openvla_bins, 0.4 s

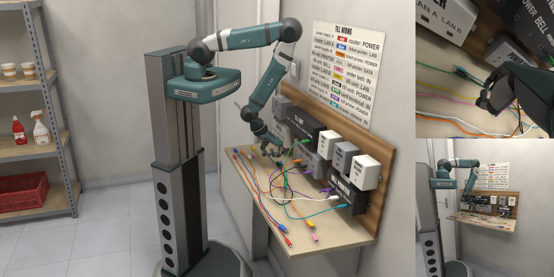R 281 88 1513, -3 91 42, 99 9 -13, 0, tips 18 35 103, 19 57 105, 6 43 72. Base. Camera 1664, -3 -91 -41

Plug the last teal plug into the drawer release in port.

153 136 160 122 107 108 24 128 124 130 127 133 130 128 128 129 128 128 128
